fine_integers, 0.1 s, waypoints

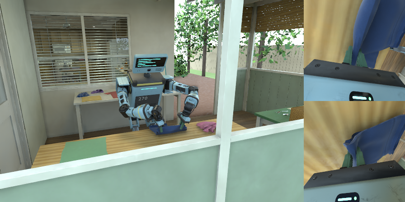R 555 -44 855, -20 26 -95, -98 -1 21, 12. L 566 139 856, -20 -26 -95, -98 -2 21, 14. Base. Camera 2007 -662 1547, -90 34 -26, 35 93 -2
55515,-4410,85521,-21506,21843,5127,1192,56650,13944,85614,20322,-19434,514,1379,0,0,0

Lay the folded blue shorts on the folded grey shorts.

54580,-4056,89521,-21424,21662,4881,616,55715,14298,89614,20410,-19614,860,726,-72,-22,-8
